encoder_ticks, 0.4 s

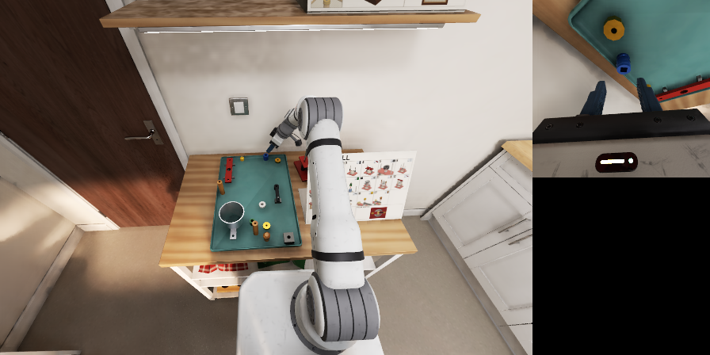R joints 0 58 71 37 43 93, 780 93 957, 22 41 -89, -88 48 0, 45. Torso joints 610. Base. Head -2 50. Camera 1 148 1637, 65 -2 -76, -4 -100 0
2046,2710,2855,2466,2539,3106,45,610,0,0,2048,2024,2613

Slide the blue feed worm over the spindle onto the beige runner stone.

2025,2768,2795,2469,2555,3072,45,610,0,0,2048,2023,2613
